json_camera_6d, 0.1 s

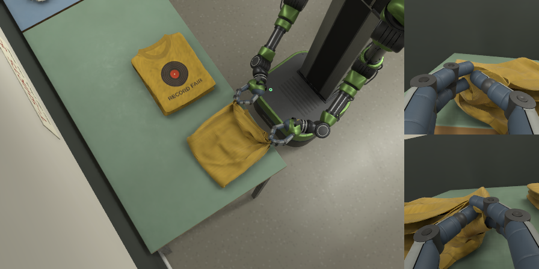R 170 -149 1981, -70 61 -36, -70 -68 22, 0, tips 0 0 144, 12 6 148, -12 18 145. L 311 22 1926, -83 46 -32, -54 -80 26, 0, tips 0 7 145, 12 -6 147, -12 -8 147. Base. Camera 2715, -1 -29 -96
{"right": {"position": [0.170, -0.149, 1.981], "rotation": [0.113, -0.410, -0.905, -0.702, -0.677, 0.219], "gripper": 0.000, "thumb": [0.000, 0.000, 0.144], "index": [0.012, 0.006, 0.148], "middle": [-0.012, 0.018, 0.145]}, "left": {"position": [0.311, 0.022, 1.926], "rotation": [0.137, -0.383, -0.914, -0.540, -0.802, 0.255], "gripper": 0.000, "thumb": [0.000, 0.007, 0.145], "index": [0.012, -0.006, 0.147], "middle": [-0.012, -0.008, 0.147]}, "base": [0.000, 0.000, 0.000]}

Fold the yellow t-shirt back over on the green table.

{"right": {"position": [0.170, -0.149, 1.981], "rotation": [0.113, -0.410, -0.905, -0.702, -0.678, 0.219], "gripper": 0.029, "thumb": [0.000, -0.024, 0.146], "index": [0.012, 0.023, 0.147], "middle": [-0.012, 0.025, 0.147]}, "left": {"position": [0.311, 0.022, 1.926], "rotation": [0.136, -0.382, -0.914, -0.540, -0.802, 0.255], "gripper": 0.032, "thumb": [0.000, 0.027, 0.146], "index": [0.012, -0.024, 0.147], "middle": [-0.012, -0.026, 0.147]}, "base": [0.000, 0.000, 0.000]}
